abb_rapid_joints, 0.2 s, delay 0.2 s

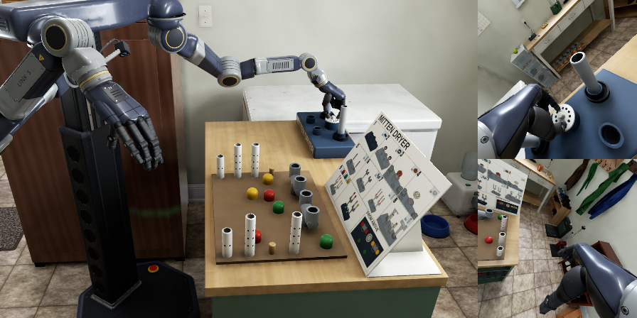R joints 70 79 -47 103 71 -100 19, 464 -361 371, 0 0 -100, 100 0 0, 96, tips 15 -12 123, 21 106 124, 4 106 125, -13 107 122, -28 104 102. L joints 66 59 -44 45 45 -57 -13, 529 648 102, 2 0 -100, -90 -44 -1, 12, tips 15 -28 124, 15 -66 125, 7 -43 65, -10 -41 58, -22 -41 54. Torso joints 701. Base. Camera 1016 -884 756, -45 75 -48, 86 52 1
T_ROB_R: MoveAbsJ [70.4,78.6,-47.0,102.6,70.7,-99.6,18.8], vmax, fine, tool0;
T_ROB_R: g_MoveTo 96.0;
T_ROB_R: Set_thumb [15.0,-12.0,123.1];
T_ROB_R: Set_index [21.1,105.7,124.2];
T_ROB_R: Set_middle [4.0,106.3,125.3];
T_ROB_R: Set_ring [-12.5,106.7,121.6];
T_ROB_R: Set_little [-28.1,104.4,102.2];
T_ROB_L: MoveAbsJ [66.0,58.5,-43.7,45.0,44.6,-56.6,-12.7], vmax, fine, tool0;
T_ROB_L: g_MoveTo 12.3;
T_ROB_L: Set_thumb [15.0,-27.6,123.9];
T_ROB_L: Set_index [14.8,-66.4,125.4];
T_ROB_L: Set_middle [6.7,-43.4,65.3];
T_ROB_L: Set_ring [-10.0,-40.5,58.3];
T_ROB_L: Set_little [-22.0,-40.5,53.9];
Set_torso [701.1];
Set_base [0.0,0.0,0.0];

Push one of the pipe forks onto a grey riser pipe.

T_ROB_R: MoveAbsJ [70.4,78.8,-46.9,102.5,70.8,-99.7,18.8], vmax, fine, tool0;
T_ROB_L: MoveAbsJ [67.1,60.4,-45.3,47.1,45.8,-59.1,-10.9], vmax, fine, tool0;
T_ROB_L: g_MoveTo 13.4;
T_ROB_L: Set_thumb [15.1,-26.9,123.9];
T_ROB_L: Set_index [14.7,-67.0,125.5];
T_ROB_L: Set_middle [6.6,-43.1,73.2];
T_ROB_L: Set_ring [-10.0,-40.2,63.4];
T_ROB_L: Set_little [-21.2,-39.4,59.3];
Set_torso [699.9];
Set_base [0.0,0.1,0.0];
